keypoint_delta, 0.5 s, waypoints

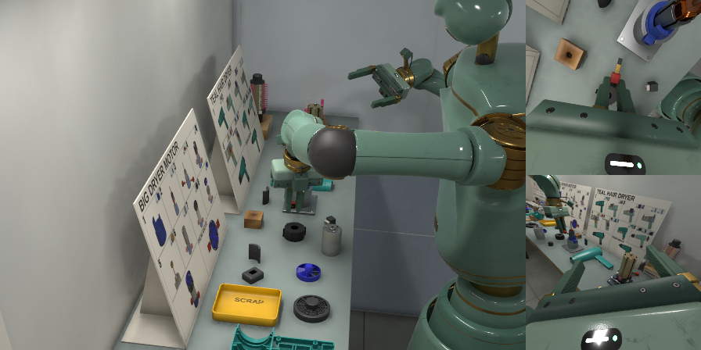R 302 666 1825, -86 7 -50, -48 -40 78, 110. L 92 790 1378, -4 98 17, 98 1 17, 13. Base. Camera 851, 1 46 89, 100 -3 0

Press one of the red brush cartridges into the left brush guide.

R500500500 L501499511501499493525499510 B500500500
